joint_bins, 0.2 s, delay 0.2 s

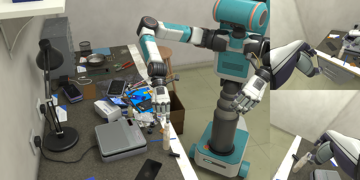R joints -53 134 53 96 89 -18 28, 674 -134 180, 23 25 -94, 83 46 32, 18, tips 20 24 122, 15 76 123, 6 37 89, -8 31 78, -18 32 70. L joints 93 53 -61 117 72 -74 77, 565 107 268, 5 -50 -87, -100 -8 -1, 50, tips 15 -15 122, 21 -80 123, 4 -80 123, -12 -81 120, -28 -82 106. Torso joints 261. Camera 1483 225 909, -70 -45 -55, -51 86 -5

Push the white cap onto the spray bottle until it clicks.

128 128 128 128 128 128 128 78 123 153 108 132 136 121 131 158 113 127 170 117 118 171 125 128 128 128 128 128 128 128 138 128 128 128 128 128 128 128 128 128 128 128 128 128 128 128 128
